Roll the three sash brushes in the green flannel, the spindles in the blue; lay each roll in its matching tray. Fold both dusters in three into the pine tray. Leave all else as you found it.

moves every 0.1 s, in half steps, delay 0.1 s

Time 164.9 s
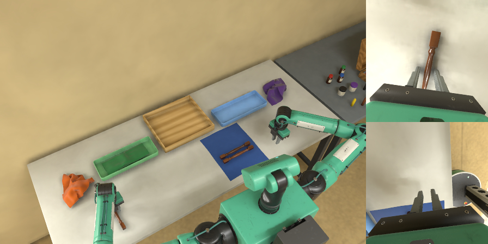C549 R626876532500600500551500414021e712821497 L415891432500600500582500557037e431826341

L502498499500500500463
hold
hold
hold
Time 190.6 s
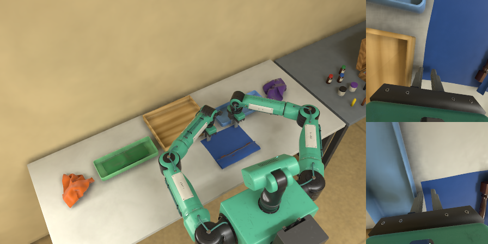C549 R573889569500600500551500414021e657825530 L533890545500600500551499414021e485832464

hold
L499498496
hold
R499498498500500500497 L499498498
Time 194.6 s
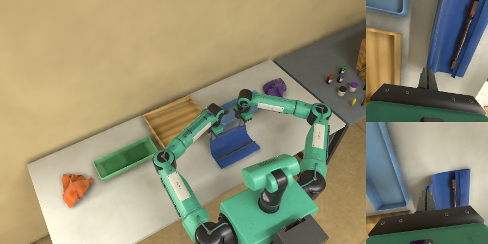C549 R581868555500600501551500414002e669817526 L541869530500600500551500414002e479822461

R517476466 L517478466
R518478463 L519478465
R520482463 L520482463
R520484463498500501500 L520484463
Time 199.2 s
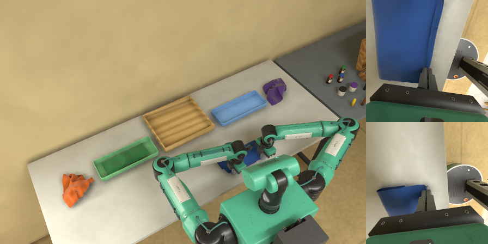C549 R608889511499600500551500414002e700825509 L567890487500600500551500414002e478835459

R500498494
hold
hold
R499498498500500500510 L499498496502500501511
hold
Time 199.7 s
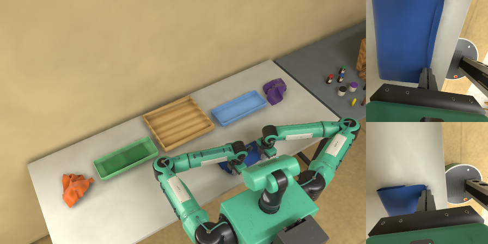C549 R608889511499600500551500414002e700825509 L567890486500600500551500414003e478835460

L499498498500500500500
hold
hold
hold
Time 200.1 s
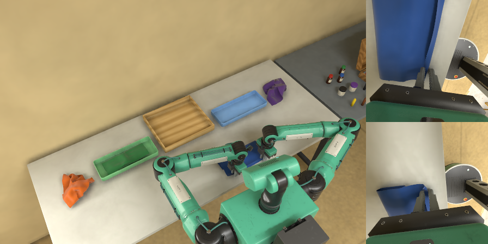C549 R608889511499600500551500414012e700825509 L567890486500600500551500414013e478835460

R501494496 L501496496
R502480493 L502480493
R500462492500500500507 L499462490500498500500
R490452495 L483450486500494500500
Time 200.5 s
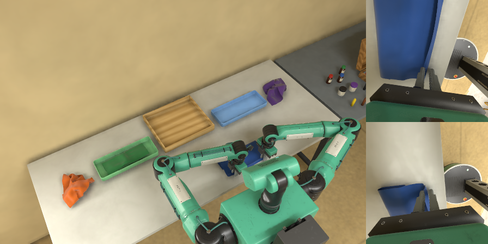C549 R608885510499600499551500414018e701824509 L567886486500600500551500414013e478833460

R477452499502500499511 L461446483500490500504
R461468503 L434458483500484500500
R450488509499500498511 L417476481500480500503
R447500512 L409486482500478500500
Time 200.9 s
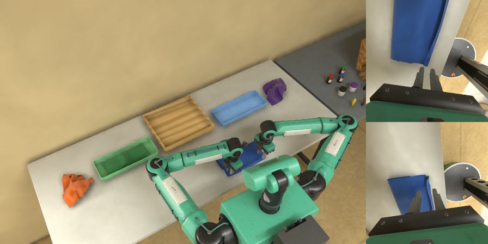C549 R601878511500600500551500414040e693822514 L555878482500600500560500420020e467829453

R447502512500500500511e444490536 L411486483500478500503e426488443
R447500512e443494532 L411484483500478500500
R448500514502500499510e447498531 L411484481500480500503
R448502514e442498528 L409484482500478500500
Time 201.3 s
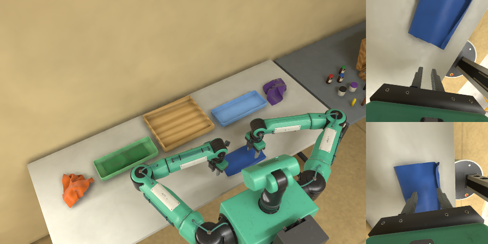C549 R588879515500600500551499414061e682821521 L534874479500600500573500432026e452827440

R447500512502500499511e443496526 L411486483500478500503
R447500512 L411486483500478500500
R450498513501500502506 L416484484500480500500
R459500510 L428488484498484501500
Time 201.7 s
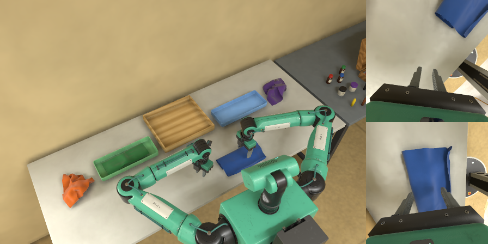C549 R577879518500600500551500414078e671821526 L515872475500600500583500444029e440826424

R471500507 L448492489498488501500
R484500503 L475494493
L493496498501498502500
hold
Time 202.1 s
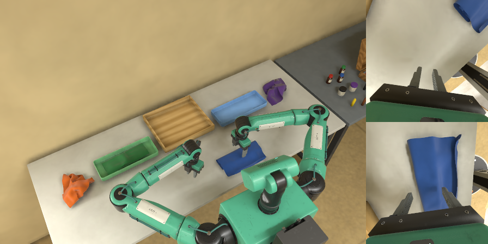C549 R574880519500600500551500414078e667821527 L510871475500600500585500448029e437826418

hold
L501500498
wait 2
L501500498
R504500499
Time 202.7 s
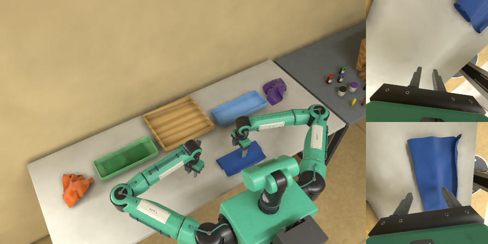C549 R574880519500600500551500414078e667821527 L511871475500600500585500448029e437826418

hold
R501498498
hold
R499504498
R499514498
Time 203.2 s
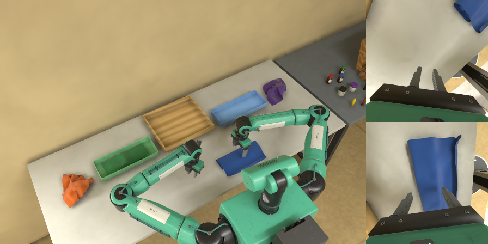C549 R574880519500600500551500414078e667821527 L511871474500600500585500448029e437826418

R501520496500498500497
R501522496
R501518496502500499500
hold
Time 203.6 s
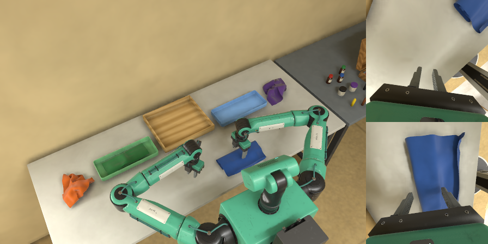C549 R574885518500600500551500414075e667823527 L511871475500600500585500448029e437826418

hold
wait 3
R500500500
R499504498
R499506498
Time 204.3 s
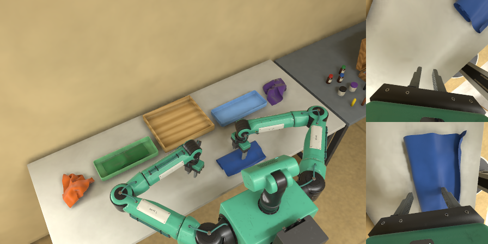C549 R574885518500600501551500414075e666824527 L511871475500600500585500448029e437826418

R501506498
R501506498
R501506498
R499506498
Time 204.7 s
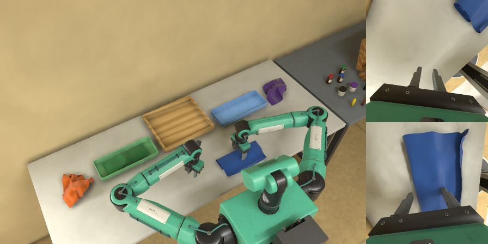C549 R574887518500600500551500414075e666824527 L511871475500600500585500448029e437826418

R499506498
R499506498
R499506498
hold
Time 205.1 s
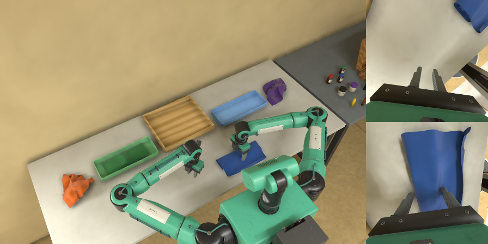C549 R574889518500600500551500414075e666825527 L511871475500600500585500448029e437826418

R501500498
hold
hold
hold
R500498500500500500494
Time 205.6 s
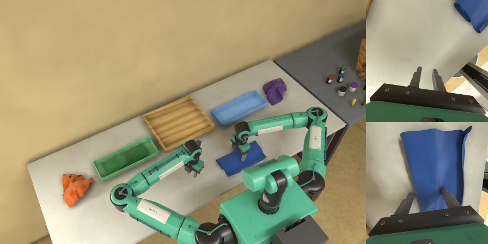C549 R574889518500600500551500414072e666825527 L511871475500600500585500448029e437826418

hold
hold
hold
R501498498500500500494
hold
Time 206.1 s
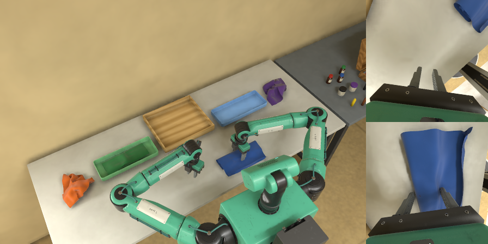C549 R574889518500600500551500414063e666825527 L511871475500600500585500448029e437826418

hold
hold
R499500498
hold
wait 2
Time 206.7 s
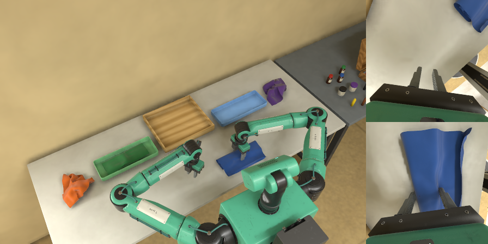C549 R574889518500600500551500414063e666825527 L511871475500600500585500448029e437826418

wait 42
R501498498500500500493
hold
hold
R499498498
R499498498500500500495
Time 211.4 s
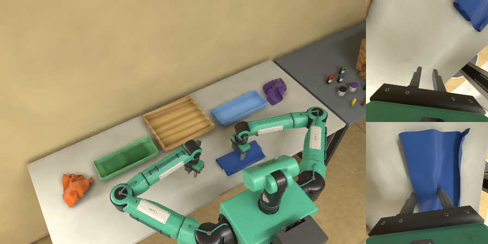C549 R574889518500600500551500414056e666825527 L511871475500600500585500448029e437826418

hold
hold
hold
R500500500500500500490
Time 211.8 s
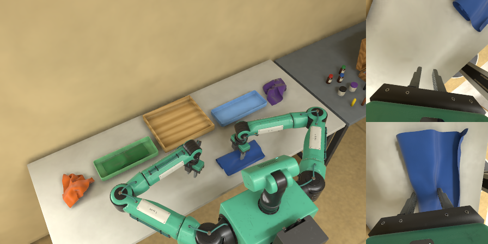C549 R574889518500600500551500414054e666825527 L511871474500600500585500448029e437826418

hold
L500500500
hold
R501504498502500501490
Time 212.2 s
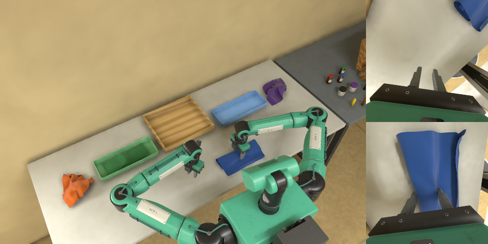C549 R574888518501600499551499414053e666825527 L511871475500600500585500448029e437826418

hold
hold
R502506499500500500500
hold
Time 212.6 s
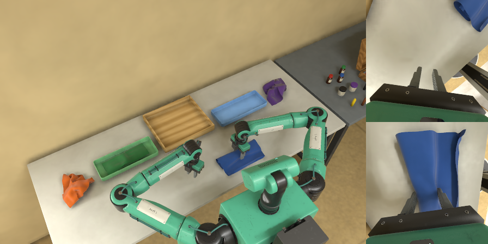C549 R574888518500600500551500414053e666825527 L511871475500600500585500448029e437826418

hold
hold
R500498500
R500490500
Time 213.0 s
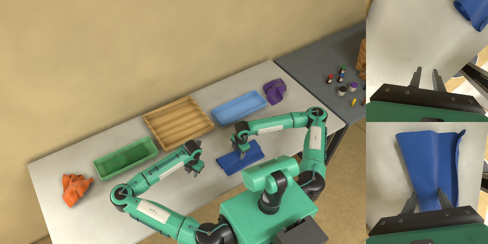C549 R574888518501600499551499414053e666825527 L511871475500600500585500448029e437826418

R500478500
R498468507
R500474506502500499494
R500468506
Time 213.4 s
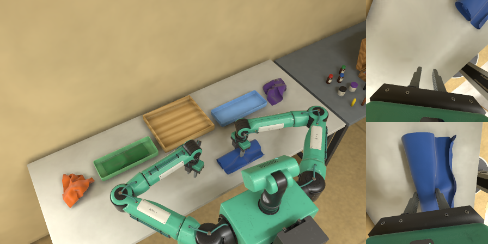C549 R574882519501600500551499414040e666823527 L510871475500600500585500448029e437826418

R501464504
R503466503e502482499
R501478502e498488501
R500492500e498492501
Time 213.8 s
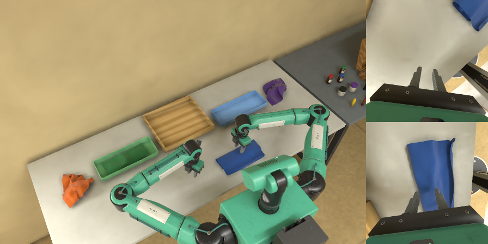C549 R574877520501600500551500414040e667820527 L511871475500600500585500448029e437825418

Re498498501
hold
R501498498500500500510 L501498498
R499504498
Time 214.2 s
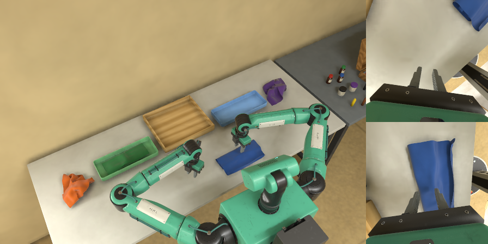C549 R575877520501600500551500414048e667819527 L511871475500600500585500448029e437826418

R499510496500500500523
R497516497
R497520497501500502503
R499526496
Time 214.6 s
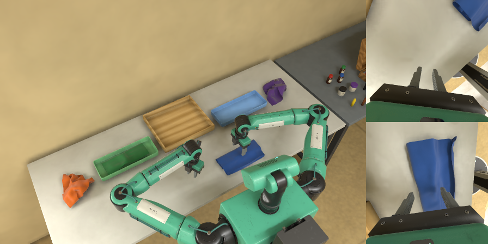C549 R574881520500600500551500414073e666821527 L511871475500600500585500448029e437826418

R499528496
R499522498
R499516498
R501510498
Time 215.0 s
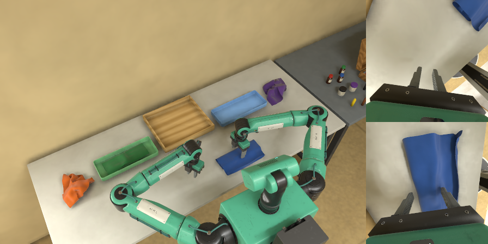C549 R574886520500600500551500414073e666823527 L511871475500600500585500448029e437826418

hold
hold
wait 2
R499502498
R501508498
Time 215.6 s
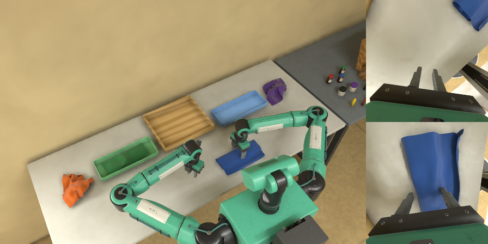C549 R574886520500600500551500414073e666824527 L511871475500600500585500448029e437826418

R501510498
R501510498
R499508498
R499508498
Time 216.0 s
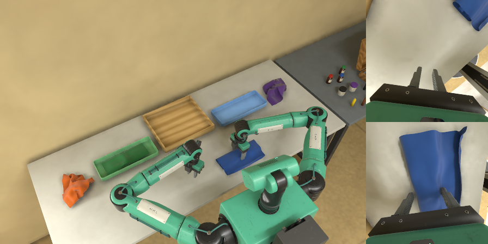C549 R574889520500600500551500414073e666825527 L511871475500600500585500448029e437826418

R500508500
R502508499
R501504498
R499498498
hold
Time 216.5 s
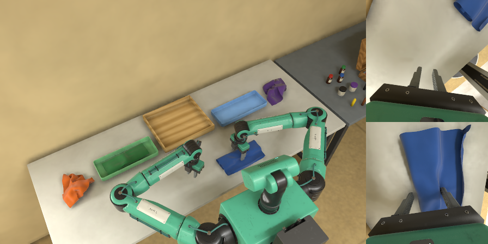C549 R574890520500600500551500414073e666826527 L511871474500600500585500448029e437826418

hold
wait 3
R502500499
R502502499
R501506498
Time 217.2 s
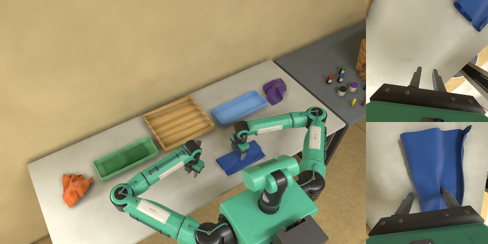C549 R574890520500600500551500414073e666826527 L511871474500600500585500448029e437826418

hold
R501506498500500500494
hold
R500506500
hold
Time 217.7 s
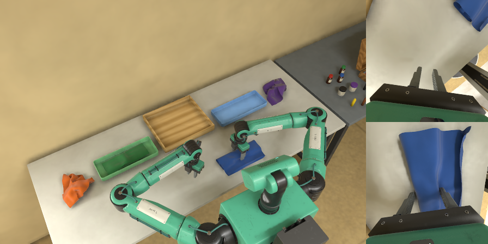C549 R574890520500600499551499414067e666826527 L511871474500600500585500448029e437826418

R500506500502500501494
hold
R500504500502500501497
hold
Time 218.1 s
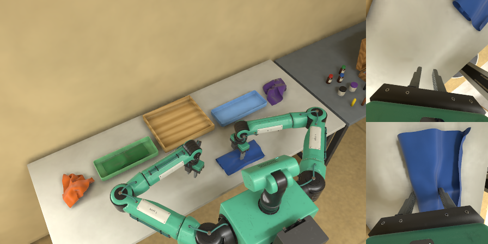C549 R574890520500600499551499414059e666826527 L511871475500600500585500448029e437826418

R500506500
hold
R500506500502500499494
hold
R500504500502500501497
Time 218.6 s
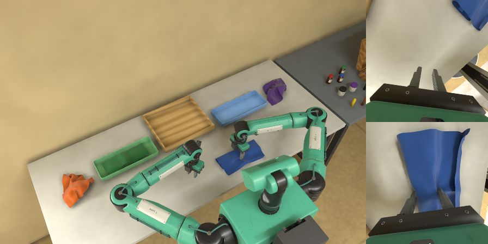C549 R574890520501600499551499414055e665826527 L511871474500600500585500448029e437826418

hold
R500506500502500501494
hold
hold
